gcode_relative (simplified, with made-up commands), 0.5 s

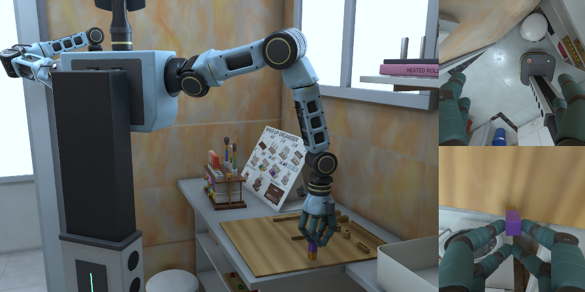R 52 -594 90, 0 -1 -100, 73 -68 1, 14, tips 18 -13 130, 19 17 131, -19 5 130, -19 -6 130. L 352 334 451, 0 0 -100, 0 -100 0, 112, tips 19 66 131, 19 -66 131, -19 -66 131, -19 66 131. Base. Camera -952 -696 568, 91 35 -21, 36 -93 -1

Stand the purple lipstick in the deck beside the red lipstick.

T1 G91 G1 X40.7 Y32.6 Z45.5 A-0.2 B0.2 C37.4 S0.0
T2 G91 G1 X-0.1 Y0.3 Z-0.1
